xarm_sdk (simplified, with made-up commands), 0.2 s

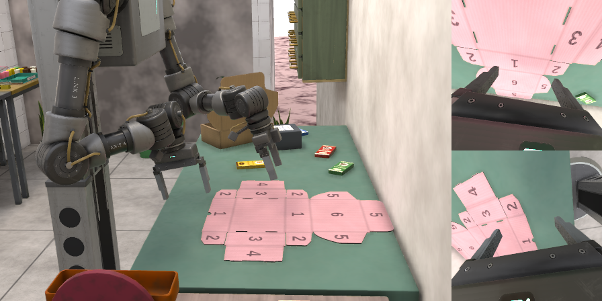R 222 -124 124, 20 -2 -98, -97 10 -20, 110. L 457 42 127, 31 -3 -95, 10 100 0, 110. Base. Camera 482 -1441 654, -11 95 -30, 99 10 -4
right.set_servo_cartesian([222.0, -124.0, 123.8, -168.2, 0.0, -96.0])
right.set_gripper_position(850)
left.set_servo_cartesian([456.7, 41.6, 127.5, 179.9, 18.0, 174.3])
left.set_gripper_position(850)
base.move(0.0, 0.0, 0.0)

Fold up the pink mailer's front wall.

right.set_servo_cartesian([222.0, -124.3, 123.8, -168.2, 0.1, -96.0])
left.set_servo_cartesian([456.9, 40.6, 127.3, 179.9, 18.0, 174.3])
base.move(5.2, 0.2, 3.8)
